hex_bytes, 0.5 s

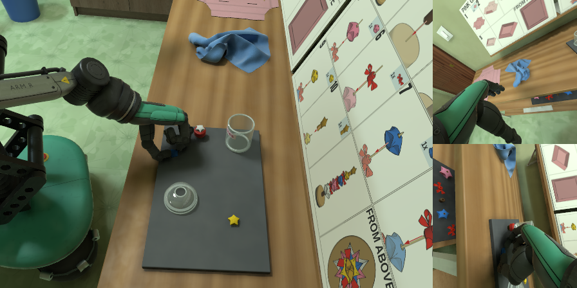R -44 529 411, 32 86 -39, 79 -2 61, 4, tips 17 33 106, 18 60 108, 7 45 64, -10 43 57, -21 41 52. L -208 331 767, 0 100 0, -94 0 -34, 96, tips 15 12 123, 21 -106 124, 4 -106 125, -13 -107 122, -28 -104 102. Camera 538, 5 76 64, 100 -6 0

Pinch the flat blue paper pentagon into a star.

7A47B58349767F6A91FFF800800800800800800800800800800800800800800800800800800800800800000800800800800800800800800800800800800800800800
